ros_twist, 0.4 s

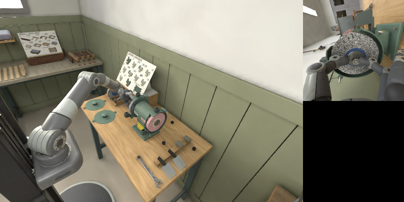R 630 144 176, 7 -100 -6, 22 7 -97, 25, tips 0 -24 158, 30 123 159, 0 25 161, -30 124 157. Base. Camera 125 -645 882, 52 62 -58, 79 -61 5

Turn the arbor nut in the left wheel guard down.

twist: {linear: {x: 0.008, y: 0.000, z: -0.048}, angular: {x: 0.00, y: 0.00, z: 0.00}}
gripper: {position: 0.021}
thumb: {thumb_x: 0.000, thumb_y: 0.000, thumb_z: 0.000}
index: {index_x: 0.000, index_y: 0.000, index_z: 0.000}
middle: {middle_x: 0.000, middle_y: 0.000, middle_z: 0.000}
ring: {ring_x: 0.000, ring_y: 0.000, ring_z: 0.000}
cmd_vel: {linear: {x: 0.000, y: 0.000}, angular: {z: 0.000}}
